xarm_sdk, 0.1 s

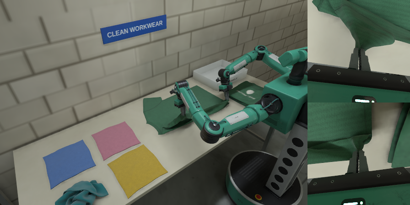R 440 80 78, -34 2 -94, 0 -100 -2, 3. L 435 556 155, -13 0 -99, 0 -100 0, 4. Base. Camera -368 1295 1025, 69 -43 -58, -56 -83 -5
right.set_servo_cartesian([439.8, 79.7, 77.7, -178.7, 19.6, 0.6])
right.set_gripper_position(26)
left.set_servo_cartesian([435.5, 555.7, 154.8, -179.9, 7.6, 0.2])
left.set_gripper_position(29)
base.move(0.0, 0.0, 0.0)

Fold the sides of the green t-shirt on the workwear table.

right.set_servo_cartesian([427.7, 81.0, 76.3, -178.6, 14.4, 0.6])
right.set_gripper_position(29)
left.set_servo_cartesian([396.1, 557.4, 156.6, -180.1, 3.4, 0.2])
left.set_gripper_position(27)
base.move(0.0, -0.1, 0.0)
